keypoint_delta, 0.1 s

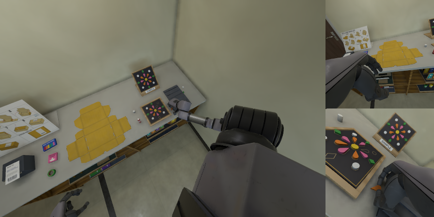R 82 879 418, 0 100 0, -59 0 80, 5, tips 15 30 109, 22 55 111, 5 44 74, -11 40 66, -27 38 59. L -383 647 -166, 23 94 26, 76 -1 -64, 50, tips 15 -14 124, 23 -79 125, 5 -79 125, -11 -41 66, -27 -38 59. Base. Head -60 65. Camera 1660, 0 90 43, 100 0 0

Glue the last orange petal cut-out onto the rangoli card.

R500500500498501503503501496t501503498i500497497m500500498r500500498l500500499 L500500500t500500500i500501500m500499500r500500499l500500500 B500500500
